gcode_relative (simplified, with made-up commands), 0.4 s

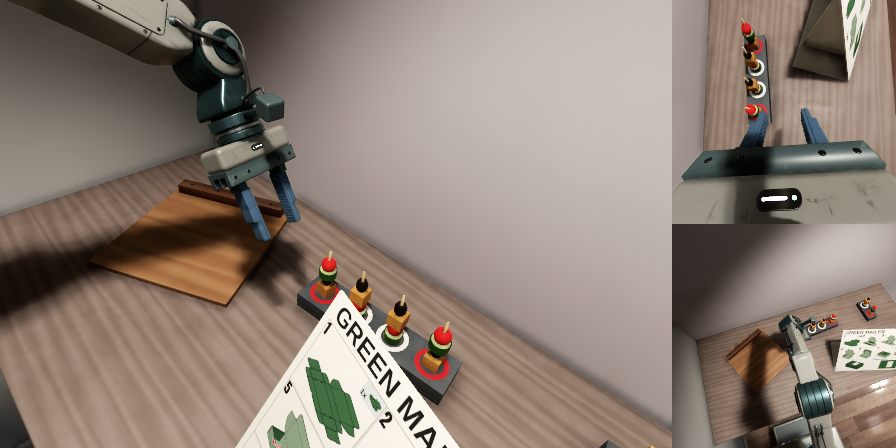R 628 -150 222, 4 -50 -87, -100 -8 0, 48. Base. Camera 363 -480 547, 61 51 -61, 68 -72 8

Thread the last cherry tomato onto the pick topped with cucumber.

M2
